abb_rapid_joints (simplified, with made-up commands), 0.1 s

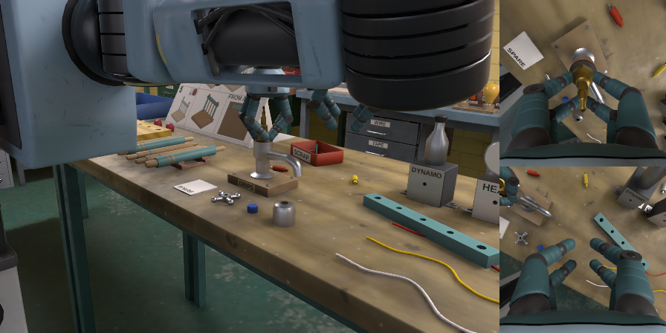R joints 90 88 -73 136 -86 79 -71, 405 -265 1048, 36 20 -91, 49 -87 0, 19, tips 18 -18 131, 19 18 131, -19 18 131, -19 -18 131. L joints 90 6 -85 85 90 -94 -131, 436 -56 976, -1 0 -100, 87 -49 0, 20, tips 19 18 130, 19 -18 131, -19 -5 126, -19 5 125. Torso joints 684. Base. Camera -170 -652 1174, 65 69 -30, 73 -68 1
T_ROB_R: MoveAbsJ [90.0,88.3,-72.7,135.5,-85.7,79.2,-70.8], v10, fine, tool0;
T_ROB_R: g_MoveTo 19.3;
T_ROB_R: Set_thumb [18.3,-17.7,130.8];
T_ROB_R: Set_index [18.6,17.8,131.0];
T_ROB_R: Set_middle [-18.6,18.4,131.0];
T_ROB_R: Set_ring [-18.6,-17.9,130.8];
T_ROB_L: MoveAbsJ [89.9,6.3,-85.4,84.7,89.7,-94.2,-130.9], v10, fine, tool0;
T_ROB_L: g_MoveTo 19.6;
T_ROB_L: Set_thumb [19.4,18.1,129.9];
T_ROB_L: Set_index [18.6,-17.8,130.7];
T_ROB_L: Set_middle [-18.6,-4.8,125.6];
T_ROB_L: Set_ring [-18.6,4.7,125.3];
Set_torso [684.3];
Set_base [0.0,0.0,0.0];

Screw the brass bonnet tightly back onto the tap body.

T_ROB_R: MoveAbsJ [90.0,88.3,-72.7,135.6,-85.7,79.2,-70.7], v10, fine, tool0;
T_ROB_R: g_MoveTo 19.5;
T_ROB_R: Set_thumb [18.3,-17.9,130.9];
T_ROB_R: Set_index [18.6,18.1,131.1];
T_ROB_R: Set_middle [-18.6,18.6,131.1];
T_ROB_R: Set_ring [-18.6,-18.7,131.1];
T_ROB_L: MoveAbsJ [89.8,7.2,-85.2,86.5,89.4,-94.5,-144.0], v80, fine, tool0;
T_ROB_L: g_MoveTo 4.9;
T_ROB_L: Set_thumb [19.1,-12.1,112.9];
T_ROB_L: Set_index [17.6,26.1,97.8];
T_ROB_L: Set_middle [-18.6,22.5,103.8];
T_ROB_L: Set_ring [-18.6,-22.1,104.5];
